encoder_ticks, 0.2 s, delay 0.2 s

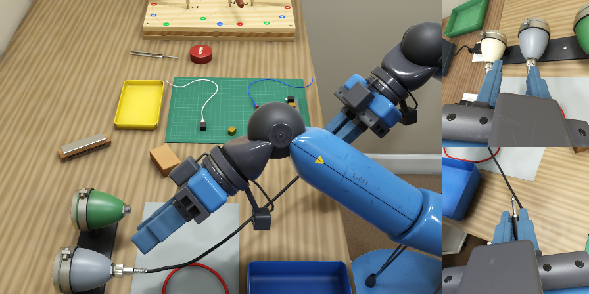R joints -34 -19 144 -7 -78 9, 397 -34 125, 68 31 -66, 41 -91 -1, 11. L joints -19 18 101 -38 -73 -5, 674 144 145, 78 34 -52, -4 -80 -59, 36. Torso joints 609. Base. Camera 593 554 709, -3 -71 -70, -100 4 0
1657,1836,3689,1963,1166,2149,11,1826,2255,3192,1619,1220,1989,36,609,0,0,2048

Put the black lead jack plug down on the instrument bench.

1607,1874,3589,1747,1145,2403,0,1939,2238,3332,1882,1137,1998,36,609,0,0,2048
